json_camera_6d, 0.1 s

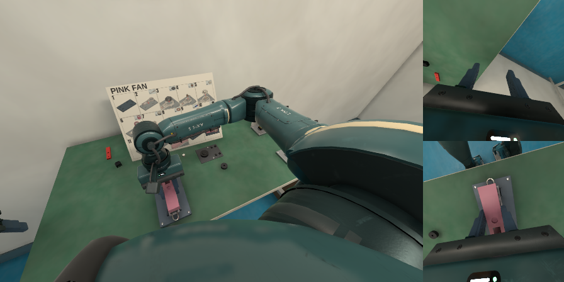R -130 159 453, 7 81 59, -91 29 -29, 32. L -482 222 329, -24 50 83, -74 46 -49, 60. Base. Camera 502, 0 -71 -71
{"right": {"position": [-0.130, 0.159, 0.453], "rotation": [0.400, 0.517, -0.757, -0.914, 0.285, -0.288], "gripper": 0.032}, "left": {"position": [-0.482, 0.222, 0.329], "rotation": [0.630, 0.732, -0.262, -0.740, 0.462, -0.489], "gripper": 0.060}, "base": [0.000, 0.000, 0.000]}

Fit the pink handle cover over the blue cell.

{"right": {"position": [-0.135, 0.159, 0.455], "rotation": [0.408, 0.515, -0.754, -0.911, 0.290, -0.294], "gripper": 0.000}, "left": {"position": [-0.482, 0.222, 0.329], "rotation": [0.630, 0.732, -0.262, -0.740, 0.462, -0.489], "gripper": 0.060}, "base": [0.000, 0.000, 0.000]}
